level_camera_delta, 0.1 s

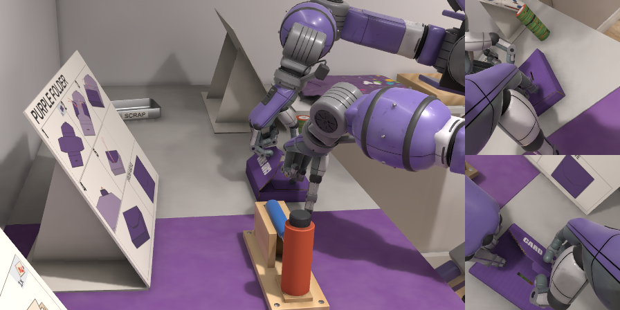R 105 413 1133, 29 96 7, -93 29 -22, 11, tips 17 28 107, 17 66 108, 6 43 74, -10 40 66. L 138 448 1022, -17 98 0, 15 3 -99, 73, tips 15 13 123, 15 -107 123, 6 -43 74, -10 -40 66. Base. Camera 481, 1 35 94, 100 -3 0

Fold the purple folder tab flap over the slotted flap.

R505511499499499504501t500500500i500499500m500500500r500500500 L499502499499500500499t500500500i500499499m500500500r500500500 B500500500
